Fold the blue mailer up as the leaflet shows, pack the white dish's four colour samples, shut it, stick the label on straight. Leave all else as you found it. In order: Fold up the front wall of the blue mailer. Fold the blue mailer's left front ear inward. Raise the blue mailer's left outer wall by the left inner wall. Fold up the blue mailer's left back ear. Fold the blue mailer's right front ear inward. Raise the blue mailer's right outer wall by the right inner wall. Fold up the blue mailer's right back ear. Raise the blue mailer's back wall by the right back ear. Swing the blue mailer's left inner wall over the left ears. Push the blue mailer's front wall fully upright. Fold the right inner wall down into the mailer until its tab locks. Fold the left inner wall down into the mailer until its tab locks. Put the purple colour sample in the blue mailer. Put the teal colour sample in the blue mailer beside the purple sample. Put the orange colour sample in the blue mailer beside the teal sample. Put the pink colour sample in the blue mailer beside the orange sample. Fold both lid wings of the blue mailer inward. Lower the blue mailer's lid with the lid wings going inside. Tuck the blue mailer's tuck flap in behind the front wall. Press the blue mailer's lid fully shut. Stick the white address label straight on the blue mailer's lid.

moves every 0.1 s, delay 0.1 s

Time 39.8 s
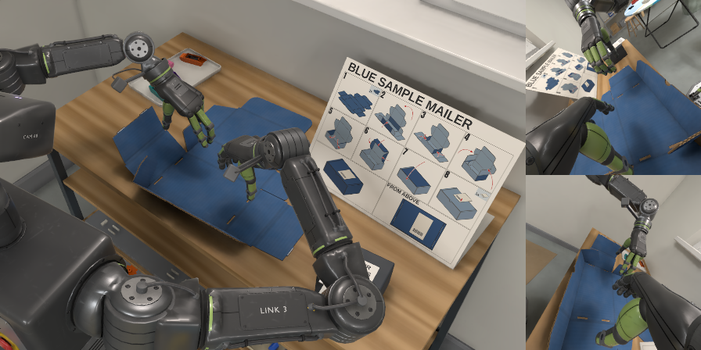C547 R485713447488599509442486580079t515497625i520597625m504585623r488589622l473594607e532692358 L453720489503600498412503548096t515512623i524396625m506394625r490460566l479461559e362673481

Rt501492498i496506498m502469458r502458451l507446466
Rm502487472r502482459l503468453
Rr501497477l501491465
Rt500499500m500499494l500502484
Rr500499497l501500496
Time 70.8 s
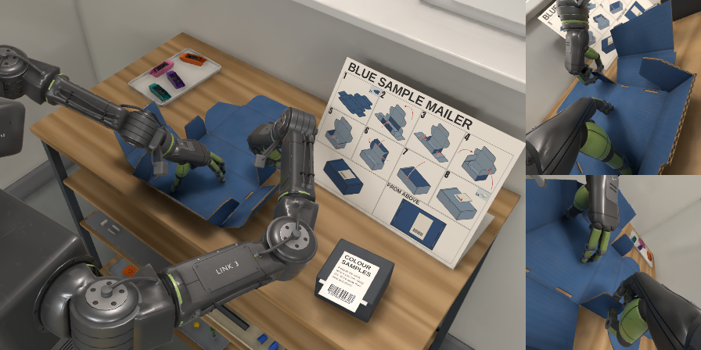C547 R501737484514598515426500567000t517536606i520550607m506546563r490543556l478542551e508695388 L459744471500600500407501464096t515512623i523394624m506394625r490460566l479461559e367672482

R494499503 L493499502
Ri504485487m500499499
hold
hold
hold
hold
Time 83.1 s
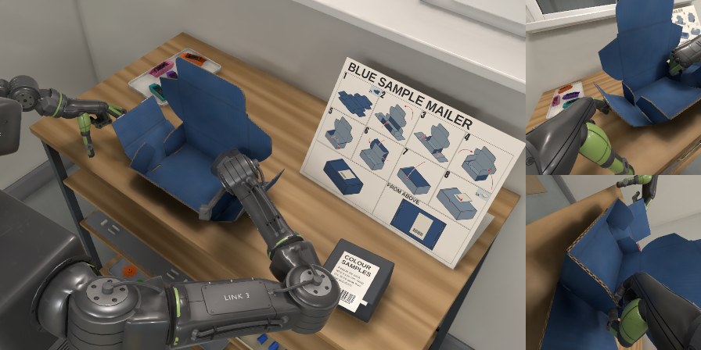C547 R485740468537586534433499574000t516536606i520550606m506545562r490543556l478542551e517699366 L406734497540589476427515434096t516512623i524394624m506394625r490460566l479461559e301677466

Re500503499 L522491479506494498500e506507505
Re499502500 L520493481508493498500e506514505
L521493480509492498500e511518507
L523492478510490499500
L522490479511488500500
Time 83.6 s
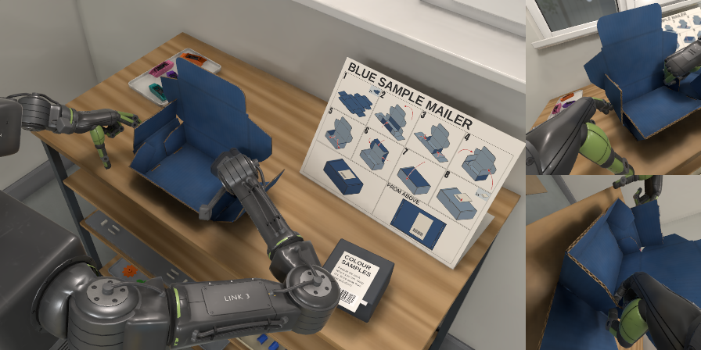C547 R485740468537586534433499574000t517535606i520550606m506545562r490543556l478542551e517699366 L417730487544589491435525428096t516512623i523394624m506394625r490460566l479461559e305682469

Rt506519489i503487492 L519488482512487502500i501501500
L513490488509490502500i502503501
L507496494504496502500i503504502
Li503506502
L501501498500501501500i504507502
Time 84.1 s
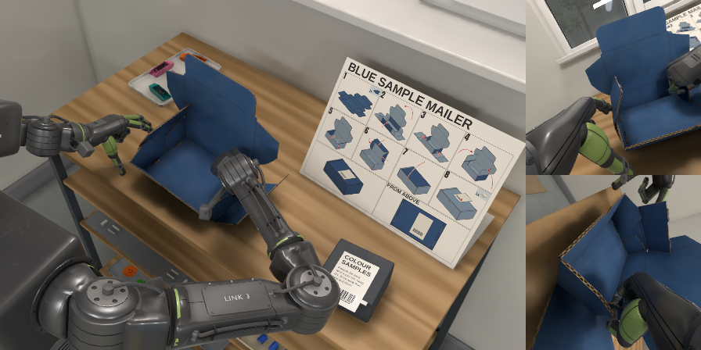C547 R485739468537586534433499574000t517535606i520550606m506545562r490543556l478542551e517699366 L424726481543589514449537422096t516512623i521394624m506394625r490460566l479461559e318687476

Li504507502
L502500498i504505501
Li504504501
Li504503501
Li504504501
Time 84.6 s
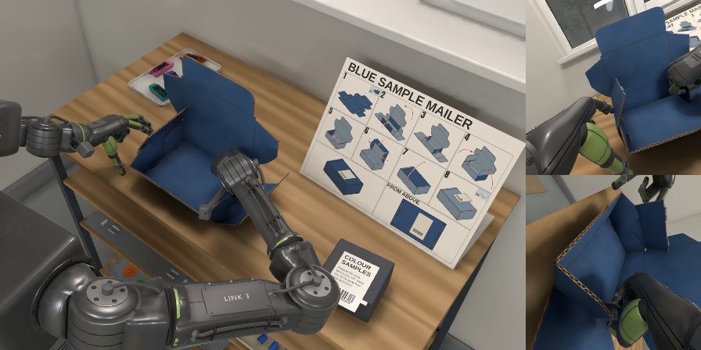C547 R485739468537586534433499574000t517535606i520550606m506545562r490543556l478542551e517699366 L424726481543589514450537422096t516512623i522402626m506394625r490460566l479461559e318687476

Li504503501
hold
hold
Li503500500
hold
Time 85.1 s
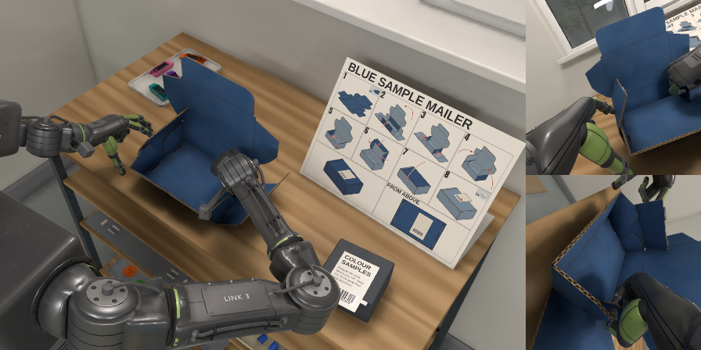C547 R485739467537586534433499574000t517535606i520550606m506545562r490543556l478542551e517699366 L424726481543589514450537422096t515512623i523404627m506394625r490460566l479461559e318687476

Li503499500
hold
Li503499500
Li503499499
Li503498499
Li503497499
Li502499500
Li500498500
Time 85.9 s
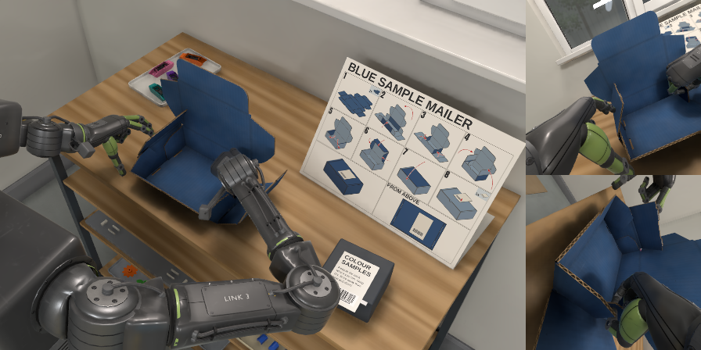C547 R485739467537586534433499574000t517535606i520550606m506545562r490543556l478542551e517699366 L424726481543589514449536422096t515512623i526401626m506394625r490460566l479461559e318687476

L500500500i499499500
hold
Li499500500
Li499500500
Li499500500
Li499500500
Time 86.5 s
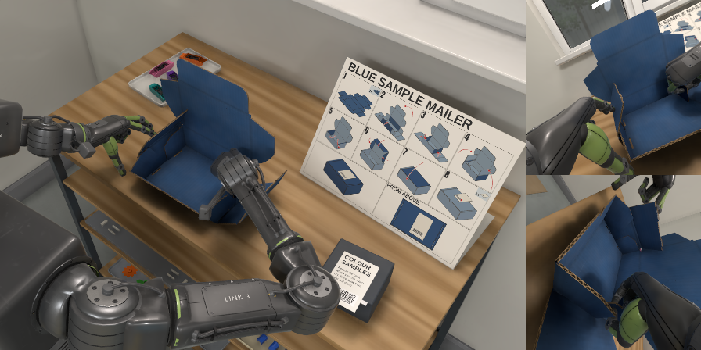C547 R485739467537586534433499574000t517535606i520550606m506545562r490543556l478542551e517699366 L424726481542590514448536422096t516512623i524399626m506394625r490460566l479461559e318687476

Rt506519488i503487493
Li499500500
hold
hold
hold
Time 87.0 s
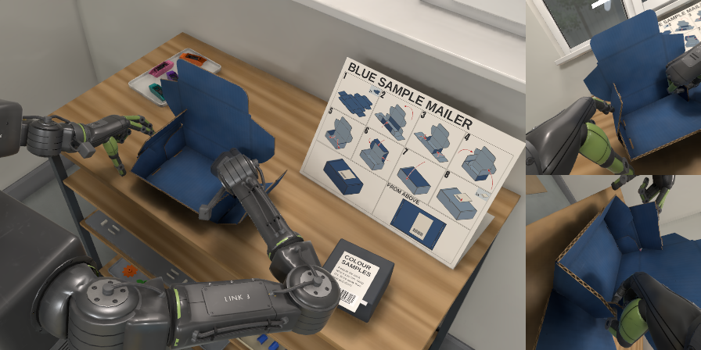C547 R485739467537586534433499574000t517535606i520550606m506545562r490543556l478542551e517699366 L424726481542590514448536422096t516512623i523399626m506394625r490460566l479461559e318687476

hold
hold
hold
Li501500500
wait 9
Li500501500
hold
hold
hold
L499500500500497500500
L498500501500493500500i501502500
L498500501500492500500
L498500500500492500500i500502501
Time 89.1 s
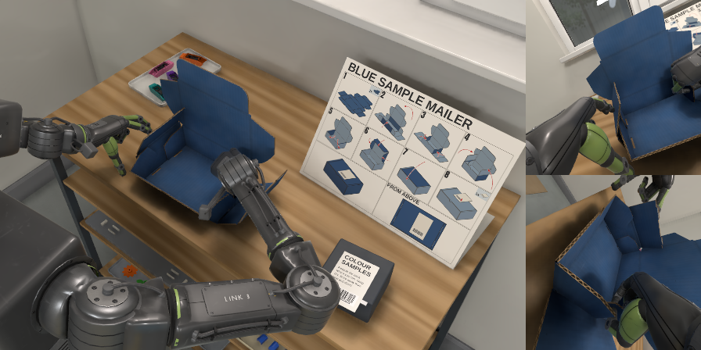C547 R485739467537586534433499574000t517535606i520550606m506545562r490543556l478542551e517699366 L424726481542589516454536419096t515512623i524400625m506394625r490460566l479461559e319688477

L498500501500492500500i500502501
L498500501501492500500i500504501
hold
Li500502500
hold
